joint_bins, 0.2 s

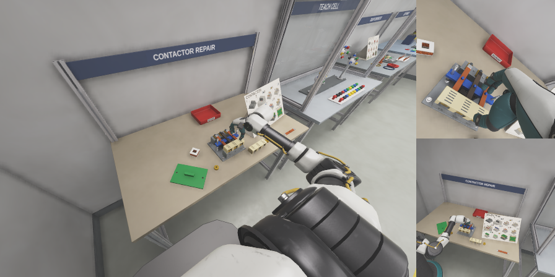R joints 0 59 102 53 -59 10, 458 -481 152, 0 0 -100, 100 3 0, 50, tips 15 14 125, 24 79 126, 6 79 125, -10 40 66, -21 39 60. Torso joints 455. Base. Head -31 46. Camera 60 -46 709, 59 -36 -72, -52 -85 0

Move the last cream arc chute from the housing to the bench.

128 128 128 128 128 128 132 128 128 128 128 128 128 128 128 128 128 128 128 128 128 128 128 128 128 128 128 128
